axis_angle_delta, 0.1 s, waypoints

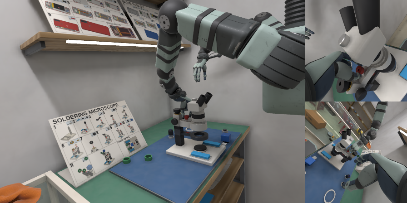R 471 -239 344, 0 0 -100, 9 100 0, 65, tips 12 1 104, 20 78 106, 6 78 105, -8 34 55. L 455 -21 192, 1 1 -100, 16 99 1, 3, tips 2 -29 104, 22 -51 105, 5 -38 58, -9 -35 52. Base. Camera 41 677 420, 65 -74 -18, -76 -65 -11

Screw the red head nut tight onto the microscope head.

right position: 0.0 -0.1 0.0; gripper: 6.4; thumb: 0.0 0.0 0.0; index: 0.0 0.0 0.0; middle: 0.0 0.1 0.0; ring: 0.0 0.0 0.0
left position: 0.0 -0.1 0.1; rotation: -0.42 0.13 -0.90 0.1; gripper: 0.2; thumb: -0.3 0.0 0.0; index: 0.4 -0.1 0.0; middle: 0.0 0.0 0.0; ring: 0.0 0.0 0.0
base: 0.0 0.0 0.0
